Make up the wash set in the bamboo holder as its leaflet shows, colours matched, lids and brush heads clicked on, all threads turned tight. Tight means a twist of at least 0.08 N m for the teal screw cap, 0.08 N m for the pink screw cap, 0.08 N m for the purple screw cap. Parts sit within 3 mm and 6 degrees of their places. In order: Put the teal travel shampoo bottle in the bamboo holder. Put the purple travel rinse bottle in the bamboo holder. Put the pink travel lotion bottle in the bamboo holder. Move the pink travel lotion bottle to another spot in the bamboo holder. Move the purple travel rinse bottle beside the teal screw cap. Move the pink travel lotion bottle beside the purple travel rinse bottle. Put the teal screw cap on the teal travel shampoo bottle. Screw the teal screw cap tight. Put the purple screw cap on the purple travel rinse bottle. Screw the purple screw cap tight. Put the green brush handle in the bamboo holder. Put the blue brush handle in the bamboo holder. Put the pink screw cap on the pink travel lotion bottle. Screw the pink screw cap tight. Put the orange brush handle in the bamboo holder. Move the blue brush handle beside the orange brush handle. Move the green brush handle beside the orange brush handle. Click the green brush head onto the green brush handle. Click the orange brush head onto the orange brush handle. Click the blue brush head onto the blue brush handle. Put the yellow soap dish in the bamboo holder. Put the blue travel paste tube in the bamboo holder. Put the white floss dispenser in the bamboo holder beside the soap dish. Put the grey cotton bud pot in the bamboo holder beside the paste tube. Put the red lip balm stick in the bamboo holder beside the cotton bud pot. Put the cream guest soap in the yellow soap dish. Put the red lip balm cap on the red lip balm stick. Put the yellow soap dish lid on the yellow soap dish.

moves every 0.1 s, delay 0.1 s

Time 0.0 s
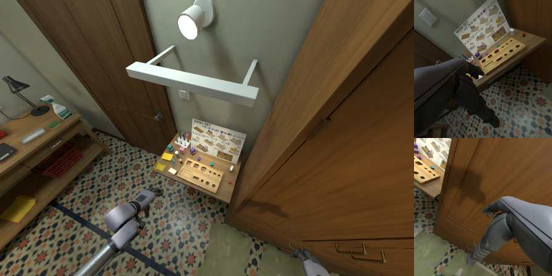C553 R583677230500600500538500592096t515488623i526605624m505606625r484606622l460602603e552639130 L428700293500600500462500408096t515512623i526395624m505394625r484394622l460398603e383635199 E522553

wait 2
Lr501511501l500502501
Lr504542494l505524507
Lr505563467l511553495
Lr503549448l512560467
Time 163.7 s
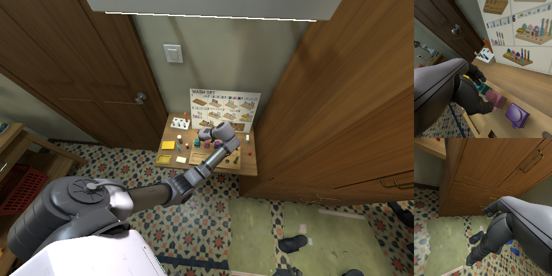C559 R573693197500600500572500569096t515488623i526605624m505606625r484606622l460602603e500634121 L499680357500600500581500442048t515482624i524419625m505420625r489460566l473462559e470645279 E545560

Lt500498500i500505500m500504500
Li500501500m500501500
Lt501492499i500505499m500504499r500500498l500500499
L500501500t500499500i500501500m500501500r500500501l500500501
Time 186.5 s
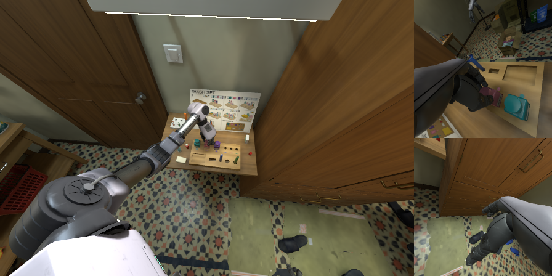C559 R573693197500600500572500569096t515488623i526605624m505606625r484606622l460602603e500634121 L498689357501600500435500576022t521472624i522435626m505435625r488457556l472460551e445636308 E545560

Lt497507500i501492500m500492500r500502504l500501503
Lt496507500m500492500r500501505l500501504
Lt497503500i500496500m500496500r500501505l500501504
L501498500500499500500t497497500i500503500m500502500r500501507l500502506
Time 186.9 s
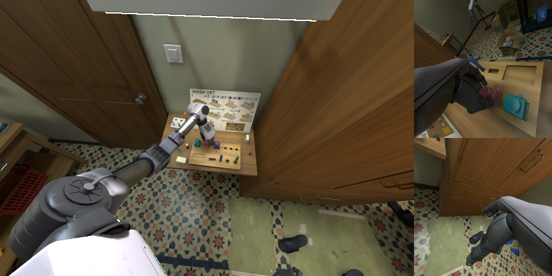C559 R573693197500600500572500569096t515488623i526605624m505606625r484606622l460602603e500634121 L498689357501600500435500576035t518478624i523429626m505428625r488459559l472461554e445636308 E545560

L500490501500496500500t498495500i500505500m500505500
L498481503500490500500t499498500i500501500m500502500
L495480510500479500500t500493499i500503499m500503499l500500501
L491485518500469500500t501500500i500501500m500501500
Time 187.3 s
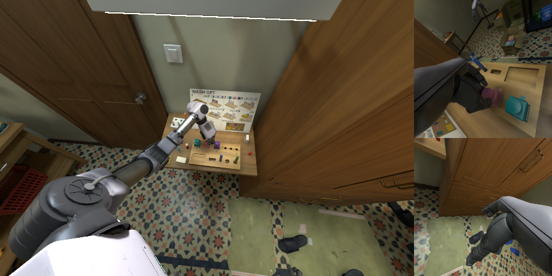C559 R573693197500600500572500569096t515488623i526605624m505606625r484606622l460602603e500634121 L498685357501600501430500572029t515475624i522431626m505431625r489460566l473463559e442637309 E545560

L488491523500464500500t500499500i500502500
L487495525500462500500t501494498i500504499m500504499r500500498l500500498
L485496525500461500500t500500501i500501500m500501500r500501500l500500499
L484495523500461499500i500499501r500500501l500500501
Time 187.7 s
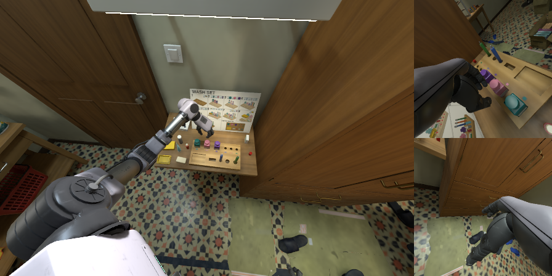C559 R573693197500600500572500569096t515488623i526605624m505606625r484606622l460602603e501634121 L493680366499600501405499532024t515472624i522434625m505433625r489460565l473462559e428636309 E545560

L483494521500461499500i500498501r500500501l500500501
L482493520500462500500t500501500i500499500
L480492519501462500500
L479491519501461500500
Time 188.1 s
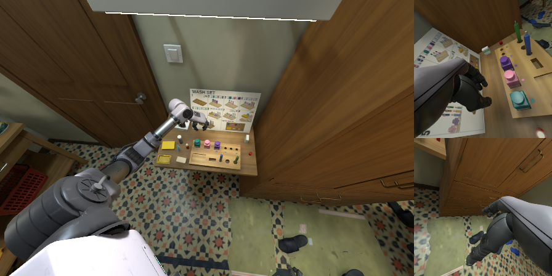C559 R573693197500600500572500569096t515488623i526605624m505606625r484606622l460602603e501634121 L487678375499600499402499478025t515473625i522433626m505433625r489460566l473462560e416636306 E545560

L479490517501461500500
L480489517501461500500
L479489517501461500500
L478490517500462500500
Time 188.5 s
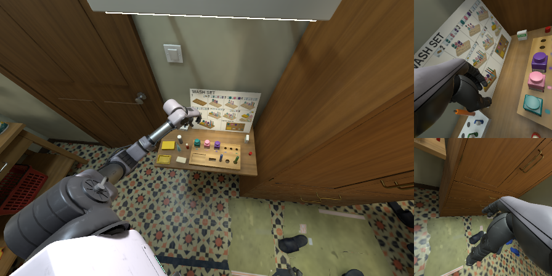C559 R573693197500600500572500569096t515488623i526605624m505606625r484606622l460602603e501634121 L478673382500600500429500430026t515473624i522433625m505433625r489460566l473462559e410636303 E545560

L474488520500463501500
L472486526500468501500
L470487537500479501500
L471491547
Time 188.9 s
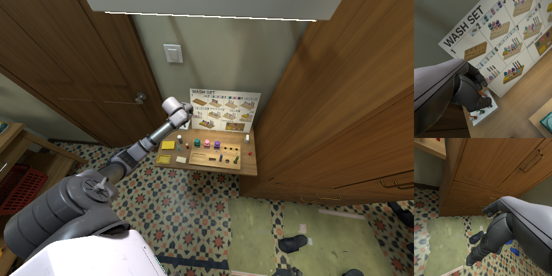C559 R573693196500600500572500569096t515488623i526605624m505606625r484606622l460602603e500634121 L469669391501600499472500404026t515473624i522433625m505433625r489460566l473462559e411636304 E545560

L481502547501498501500
L493514539
L501522520
L501522507
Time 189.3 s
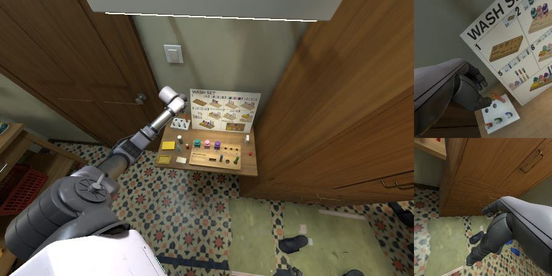C559 R573693197500600500572500569096t515488623i526605624m505606625r484606622l460602603e500634121 L461669408500600499479500402026t515473624i522433625m505433625r489460566l473462559e417631313 E545560

L499515500
L500508500
hold
hold
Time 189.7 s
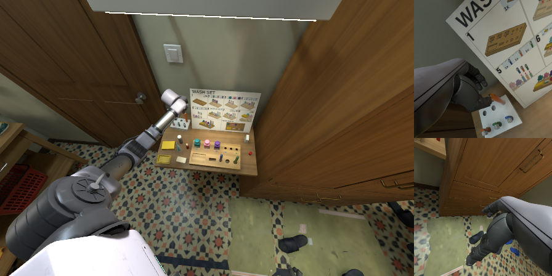C559 R573693197500600500572500569096t515488623i526605624m505606625r484606622l460602603e500634121 L461675410500600500479500402026t515473624i522433625m505433625r489460566l473462559e421632313 E545560

hold
hold
hold
L499508499
L499516499
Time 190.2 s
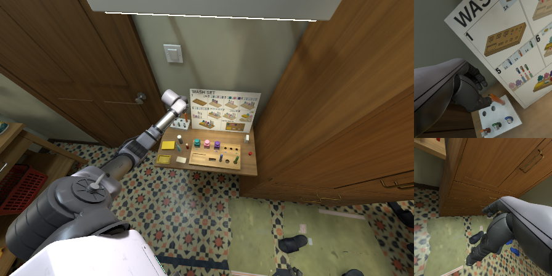C559 R573693197500600500572500569096t515488623i526605624m505606625r484606622l460602603e500634121 L461675410500600500479500402026t515473624i522433625m505433625r489460566l473462559e421632313 E545560

L500522499
L500523500
L500521500
L500518500t500498500i500502500m500501500
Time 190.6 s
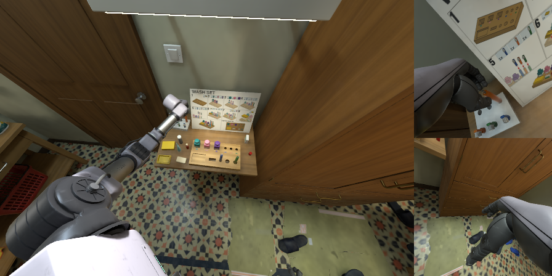C559 R573693197500600500572500569096t515488623i526605624m505606625r484606622l460602603e500634121 L461684410500600500479500402026t515473624i522433625m505433625r489460566l473462559e423634311 E545560

L500511500t500495500i500505500m500504500
L500506500t500495500
Lt500495500i499505500m500504500
Lt500496500i499505500m500504500
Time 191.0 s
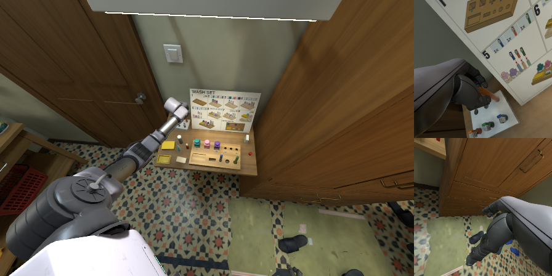C559 R573693197500600500572500569096t515488623i526605624m505606625r484606622l460602603e500634121 L461688410500600500479500402017t515469624i522437625m505437625r489460566l473462559e425635311 E545560

Lt500496500i499505500m500504500
Lt500496500i499506500m500504500
Lt500501500i500501500m500504501
Li500500499m500505500
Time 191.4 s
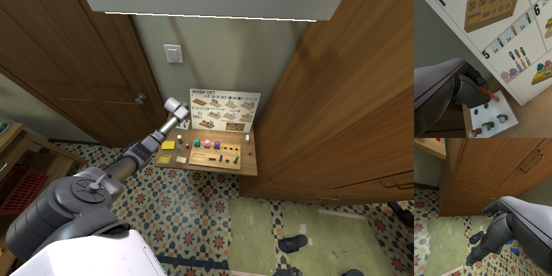C559 R573693197500600500572500569096t515488623i526605624m505606625r484606622l460602603e500634121 L461688410500600500479500402011t515467625i521441626m505441625r489460566l473462559e425635311 E545560

Lt501492498i500505498m500501499
Lt501485496i499508498m500502498r500500497l500500498
L500499500t501487496i499506498m500501498
L500490500i499507498m500504498r500500497l500500497
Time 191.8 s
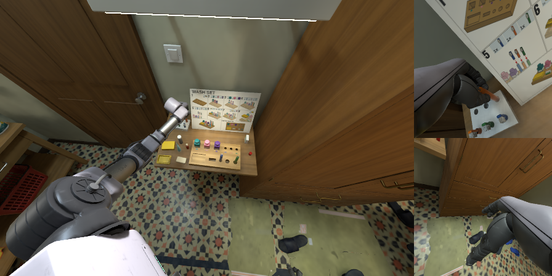C559 R573693197500600500572500569096t515488623i526605624m505606625r484606622l460602603e500634121 L461688410500600500479500402009t515466625i521442626m505442625r489460564l473462558e425635310 E545560

L500478500r500500497
L500464501i499508498l500500498
L499454501t502489497r500500497l500500498
L500452501t502488497i499508497r500499497l500500498
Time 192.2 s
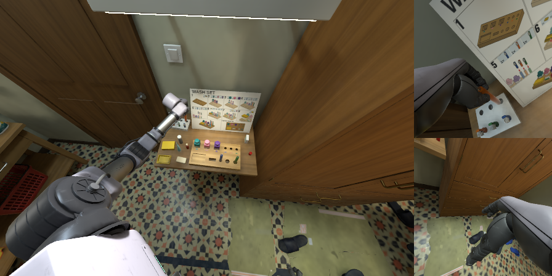C559 R573693197500600500572500569096t515488623i526605624m505606625r484606622l460602603e500634121 L461678410500600500479500402009t515466624i521442626m505442625r489460561l473462556e422633311 E545560

L500457500t502487496i499509497m500505498l500499498
L500467500t502485495m500506497r500499497l500499498
L500474500r500499498l500499498
L500486500i499510496l500499498
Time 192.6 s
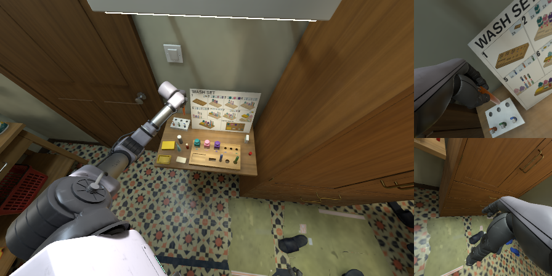C559 R573693197500600500572500569096t515488623i526605624m505606625r484606622l460602603e501634121 L461662410500600500479500402008t515465624i521442626m505442625r488459557l473461553e417629315 E545560

Lr500499499
L500500500
hold
B499500500
B490501500
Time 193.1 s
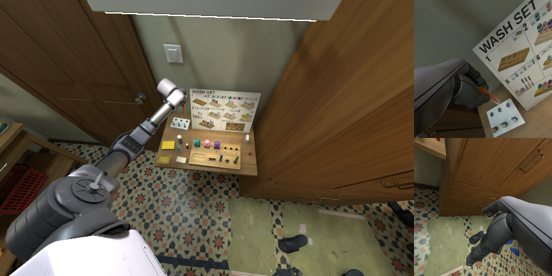C559 R573693197500600500572500569096t515488623i526605624m505606625r484606622l460602603e500634121 L461659410500600500479500402008t515465624i521443626m505442625r488457556l472461551e417628316 E545560

B475502500
B460503500
B453503500
B458503500
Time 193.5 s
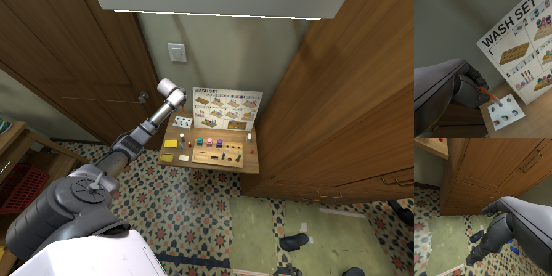C559 R574694190500600500572500570096t515488623i526605624m505606625r484606622l460602603e501636114 L460661403500600500480500402008t515465624i521443626m505442625r488457556l472461551e416629308 E545560

B471502500
hold
hold
hold
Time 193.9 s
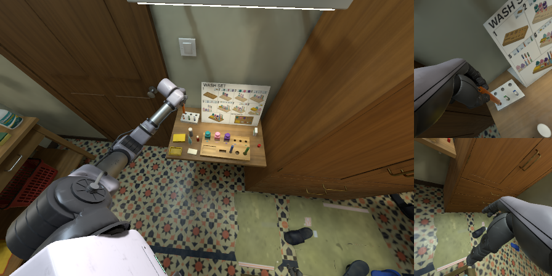C560 R577691195500600500571500570096t515488623i526605624m505606625r484606622l460602603e506631119 L462657407500600500481500402008t515465624i521443626m505442625r488457556l472461551e420625312 E545560

hold
hold
hold
hold
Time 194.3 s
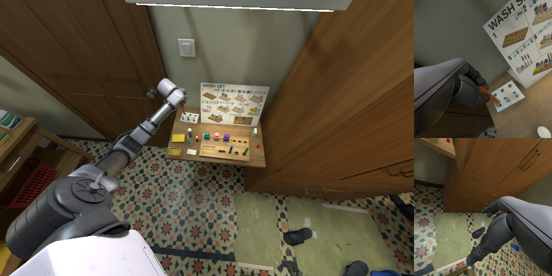C560 R578693193500600500571500570096t515488623i526605624m505606625r484606622l460602603e506634117 L464659406500600500480500402008t515465624i521443626m505442625r488457556l472461551e420628311 E545560

L512500495
L525500488
L541500481500499500500t503485496m500505498l500499499
L550500477
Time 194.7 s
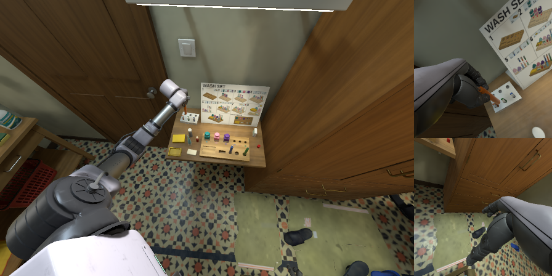C560 R578691195500600500571500570096t515488623i526605624m505606625r484606622l460602603e506632119 L467657405500600500481500402008t514465624i521443626m505442625r488457556l472461551e423628311 E545560

L558499474500499500500
L559500473500499500500
L558500473500499500500
L558500473500499500500
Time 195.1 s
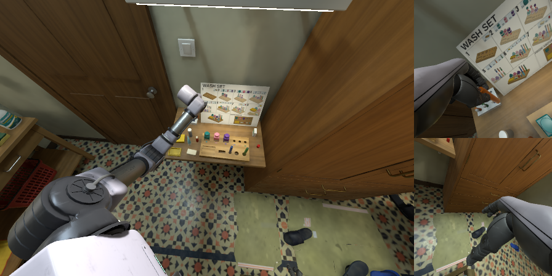C560 R578693193500600500571500570096t515488623i526605624m505606625r484606622l460602603e506634117 L491659394500600500482500402008t515465625i521442626m505442625r488457556l472460550e444637304 E545560

L559500472500498500500
L559500473
L558500473500499500500
L559500473
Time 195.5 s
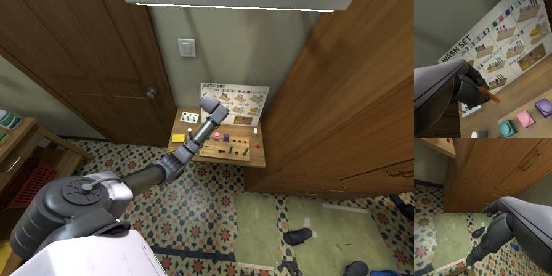C560 R578693193500600500571500570096t515488623i526605624m505606625r484606622l460602603e506634117 L515659382500600500484500401008t515465625i521442626m505442625r488457556l472460550e467638294 E545560

L559502473501499499500
L557505473
L556513473500499499500
L553522475500499500500
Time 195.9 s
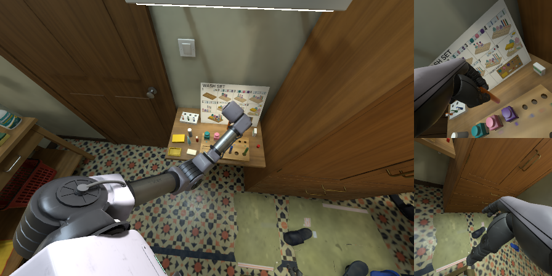C560 R578693193500600500571500570096t515488623i526605624m505606625r484606622l460602603e506634117 L539660371501600501485501401008t515465625i521442626m505442625r488457556l472460550e486634285 E545560

L541532481500499500500
L528539487
L512535494500499499500
L504526498
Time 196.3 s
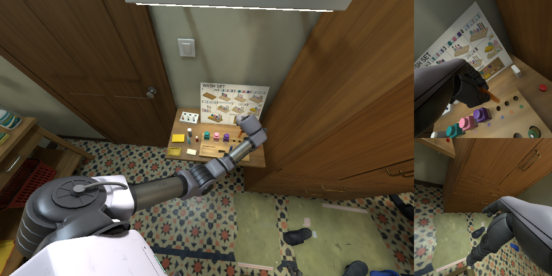C560 R578693193500600500571500570096t515488623i526605624m505606625r484606622l460602603e506634117 L556672363500600501487501401008t515465625i521442626m505442625r488457556l472460550e495629280 E545560

L500515500
L500508501
L500502501
hold
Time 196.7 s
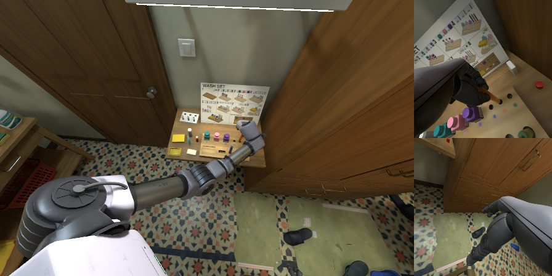C560 R578690195500600500571500570096t515488623i526605624m505606625r484606622l460602603e506632119 L556677364501600501488501401008t515465625i521442626m505442625r488457556l472460550e494626282 E545560

hold
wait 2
L500500499
L499501498500500498500
L499502497
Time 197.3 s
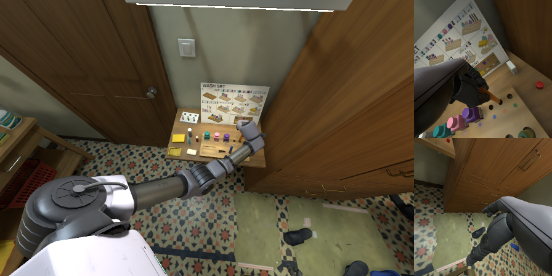C560 R578693194500600500571500570096t515488623i526605624m505606625r484606622l460602603e506634117 L557679362502600501487501401008t515465625i521442626m505442625r488457556l472460550e495629280 E545560

L499503498i499511496
L501504499
L501505500
L500506500
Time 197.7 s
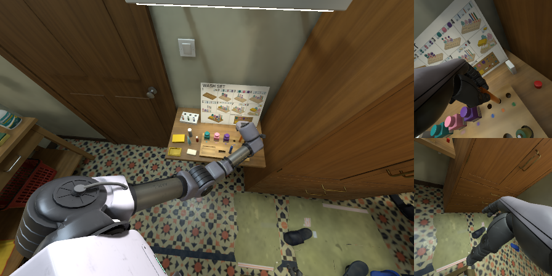C560 R578693193500600500571500570096t515488623i526605624m505606625r484606622l460602603e506634117 L557681361503600501487501401008t515465625i521443626m505442625r488457556l472460550e494630279 E545560

L499506500
L499506500
L500506500
L500506500
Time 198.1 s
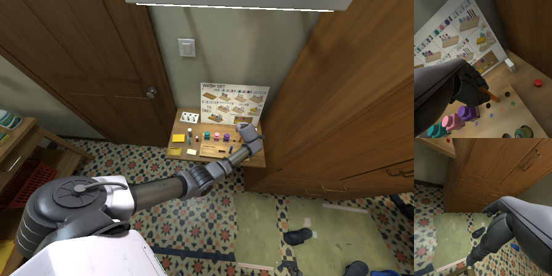C560 R578693193500600500571500570096t515488623i526605624m505606625r484606622l460602603e506634117 L557683361503600501487501401008t515465625i521443626m505442625r488457556l472460550e494630280 E545560

L500505500
L500506500
L500506500
L500506501
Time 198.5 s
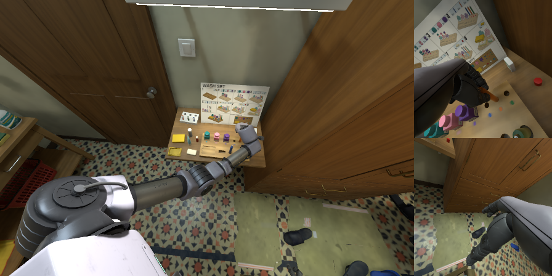C560 R578693193500600500571500570096t515488623i526605624m505606625r484606622l460602603e506634117 L557686361503600501487501401008t515465625i521443626m505442625r488457556l472460550e494630280 E545560

L500505500
L500504500
hold
hold
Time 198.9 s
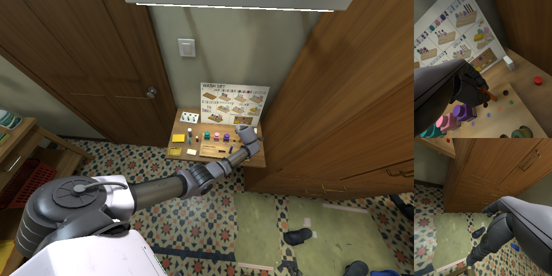C560 R578693194500600500571500570096t515488623i526605624m505606625r484606622l460602603e506634117 L557687361503600501487502401008t515465625i521443626m505442625r488457556l472460550e494629280 E545560

hold
L499502500500499500500t501493498i500506498m500502499
Lt500501500i500501500m500501500
Li500499500m500499500
hold
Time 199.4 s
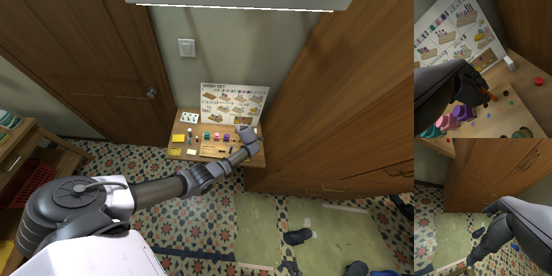C560 R578693194500600500571500570096t515488623i526605624m505606625r484606622l460602603e506634117 L557688362503600501488502401010t515467625i521442626m505442625r488457556l472460550e494629281 E545560

Lt500500499i500499500m500498500
Lt500501500i500499500m500498500
Lt500505500i501495500m500495500
Lt500506500i501492499m500493500r500502505l500501504
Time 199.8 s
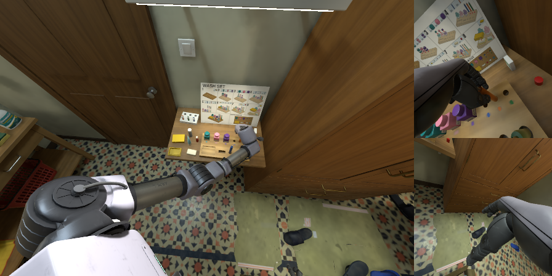C560 R578693193500600500571500570096t515488623i526605624m505606625r484606622l460602603e506634117 L557688361503600501488501401013t515468625i522440626m505439625r488457556l472460550e494629281 E545560

Li501494499m500495500r500501505l500501505
Lt500501500r500501505l500501505
Lr500501505l500501504
Lr500501505l500501504
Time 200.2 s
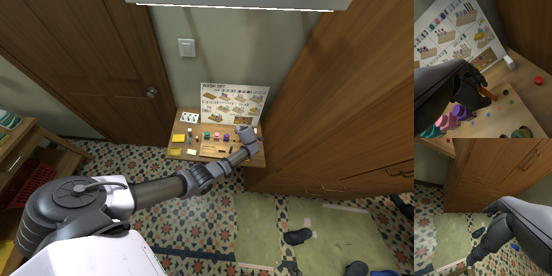C560 R578693193500600500571500570096t515488623i526605624m505606625r484606622l460602603e506634117 L557688361503600501488501401024t515473625i522434625m505434625r489459561l473461556e494629281 E545560

L501499500i500501500l500501503
hold
hold
hold
L500488500
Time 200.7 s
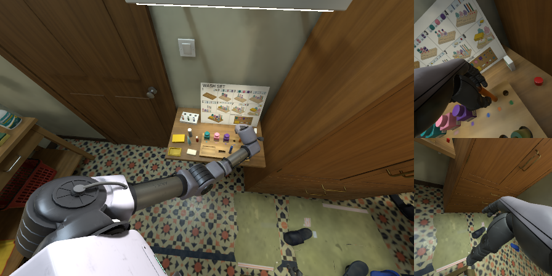C560 R578693193500600500571500570096t515488623i526605624m505606625r484606622l460602603e506634117 L557688361503600501488502401023t515472625i522434625m505434625r489460566l473462559e494629281 E545560

L499476499500502500500t500501499i500498500m500499500
L495466495500510500500
L488467488500519501500
L482476481500528501500t500501500
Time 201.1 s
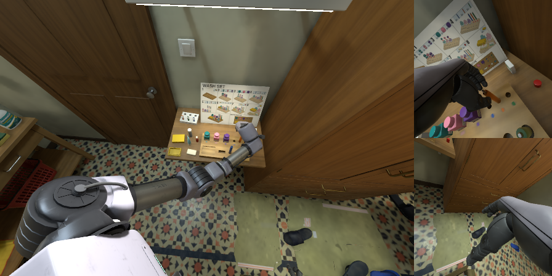C560 R578693194500600500571500570096t515488623i526605624m505606625r484606622l460602603e506634117 L557679361503600501483502402025t515473624i522433625m505433625r489460566l473462559e493631278 E545560

L478486476500535502500
L475492474500538502500
L474495473500539502500
L476498475499535501500
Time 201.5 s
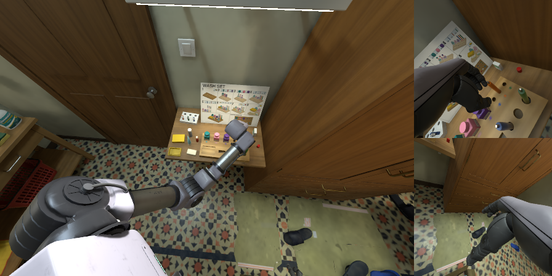C560 R578693193500600500571500570096t515488623i526605624m505606625r484606622l460602603e506634117 L548672352502600501441502419026t515474624i522432625m505433625r489460566l473462559e483641271 E545560

L480501478499530501500
L486506485499523501500
L491510491499516501500
L496509496499508500500
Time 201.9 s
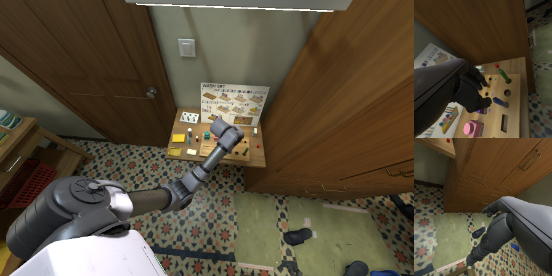C560 R578690195500600500571500570096t515488623i526605624m505606625r484606622l460602603e506631119 L538670344500600501413501451026t515474624i522432625m505433625r489460566l473462559e472644271 E545560

L498505499
hold
hold
hold
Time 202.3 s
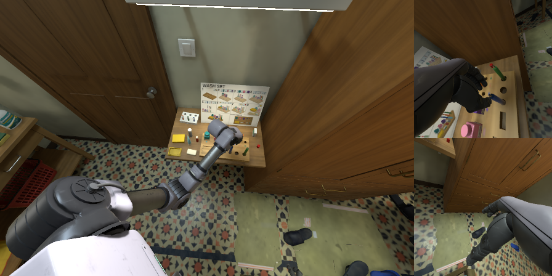C560 R578690195500600500571500570096t515488623i526605624m505606625r484606622l460602603e506631119 L537672343500600500410500457026t515474624i522432625m505433625r489460566l473462559e470645272 E545560

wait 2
L500508499500501501500
L500517499
L500523499
L500523500
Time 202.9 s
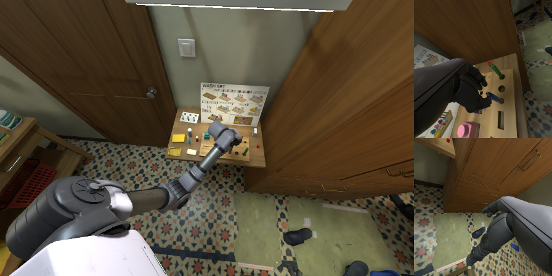C560 R578693193500600500571500570096t515488623i526605624m505606625r484606622l460602603e506634117 L539679341499600500409499459026t515474624i522432625m505433625r489460566l473462559e470647270 E545560

L500521500
L500517500t500499500m500501500
L500511500t500496500i500503500m500504500
L500505500m500504500
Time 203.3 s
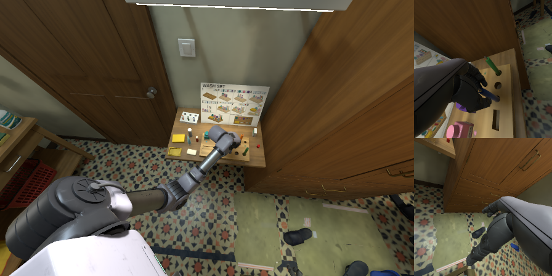C560 R578693193500600500571500570096t515488623i526605624m505606625r484606622l460602603e506634117 L539687341499600500409499459026t515473624i522432625m505433625r489460566l473462559e469648269 E545560

L500502501t500496500i500504500m500505500
Lt500497500i500504500m500505500
L500500500t500497500m500505500
Lt500497500i500504500m500505500
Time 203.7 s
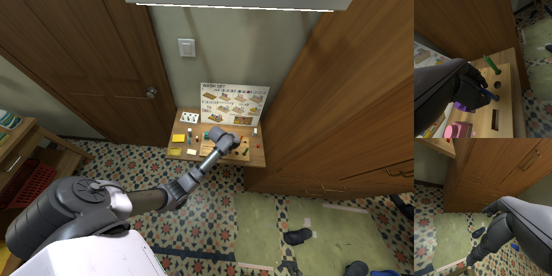C560 R578693193500600500571500570096t515488623i526605624m505606625r484606622l460602603e506634117 L538688342499600500409500459015t515469624i522437625m505440625r489460566l473462559e468648270 E545560

Lt500497500i500504500m500505500
Lt500501500i500504500m500501500
Li500504500m500499500
Lt500496499i500501500m500502499
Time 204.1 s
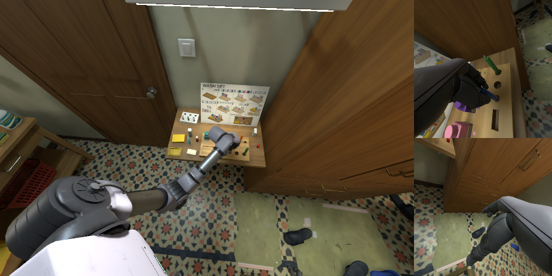C560 R578693193500600500571500570096t515488623i526605624m505606625r484606622l460602603e506634117 L539688342499600500409500458012t515469624i521441625m505443626r489460566l473462559e468648269 E545560

Lt501490497i500501499m500505498r500500498l500500498
Lt501491498r500500497
Lt501492498i500503499l500500497
Lt501491498i500504499m500505498r500500497
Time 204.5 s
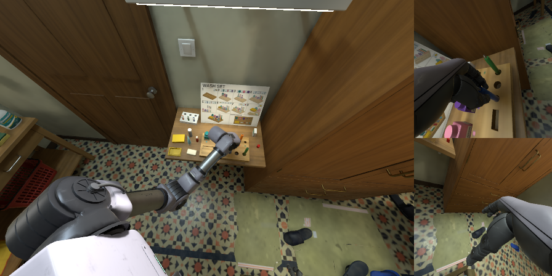C560 R578693193500600500571500570096t515488623i526605624m505606625r484606622l460602603e506634117 L539688342499600500409500458009t515466624i522441625m505443625r489460563l473462557e468648269 E545560

Li500505499r500500497l500500498
Lt500491497l500500498
Lr500499497l500500498
Ll500499498
